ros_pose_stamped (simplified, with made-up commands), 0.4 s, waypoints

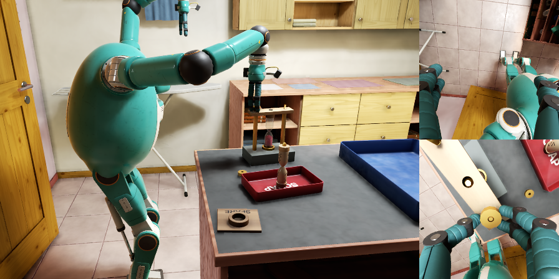R 473 -305 1069, 0 0 -100, -44 -90 0, 22, tips 0 -20 145, 12 22 147, -12 18 146. L 289 331 1297, 0 0 -100, 0 -100 0, 126, tips 0 75 145, 12 -74 147, -12 -74 147. Base. Camera 127 -1403 1355, 15 93 -34, 99 -16 -1
right_pose: {position: {x: 0.4730, y: -0.3048, z: 1.0686}, orientation: {x: 0.974, y: -0.226, z: 0.001, w: 0.002}}
right_gripper: {position: 0.0225}
right_thumb: {thumb_x: 0.0000, thumb_y: -0.0197, thumb_z: 0.1455}
right_index: {index_x: 0.0115, index_y: 0.0218, index_z: 0.1469}
right_middle: {middle_x: -0.0115, middle_y: 0.0180, middle_z: 0.1461}
left_pose: {position: {x: 0.2889, y: 0.3311, z: 1.2965}, orientation: {x: -1.000, y: 0.000, z: 0.000, w: 0.000}}
left_gripper: {position: 0.1261}
left_thumb: {thumb_x: 0.0000, thumb_y: 0.0751, thumb_z: 0.1454}
left_index: {index_x: 0.0115, index_y: -0.0741, index_z: 0.1465}
left_middle: {middle_x: -0.0115, middle_y: -0.0741, middle_z: 0.1465}
base: {forward: 0.0000, left: 0.0000, turn_left: 0.000}

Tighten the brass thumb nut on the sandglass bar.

right_pose: {position: {x: 0.4721, y: -0.3045, z: 1.0684}, orientation: {x: 0.987, y: 0.158, z: 0.001, w: 0.001}}
right_gripper: {position: 0.0319}
right_thumb: {thumb_x: 0.0000, thumb_y: -0.0243, thumb_z: 0.1455}
right_index: {index_x: 0.0115, index_y: 0.0253, index_z: 0.1469}
right_middle: {middle_x: -0.0115, middle_y: 0.0228, middle_z: 0.1461}
left_pose: {position: {x: 0.2891, y: 0.3308, z: 1.2970}, orientation: {x: -1.000, y: 0.000, z: 0.000, w: 0.000}}
